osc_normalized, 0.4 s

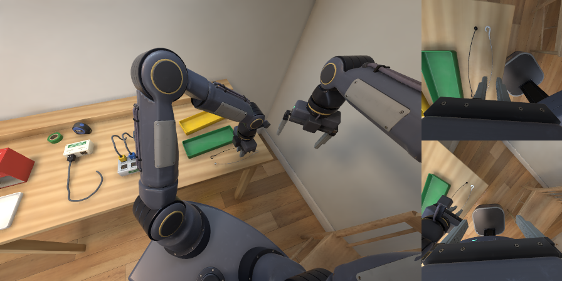R 445 -79 272, 0 0 -100, 0 -100 0, 110. L 427 85 90, 0 0 -100, -70 -72 0, 20. Camera 38 34 679, 53 27 -81, 46 -89 0

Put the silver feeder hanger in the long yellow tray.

[0.000, 0.000, 0.000, 0.000, 0.000, 0.000, -1.00, 0.000, -0.010, -0.259, 0.007, 0.007, -0.016, 0.64]
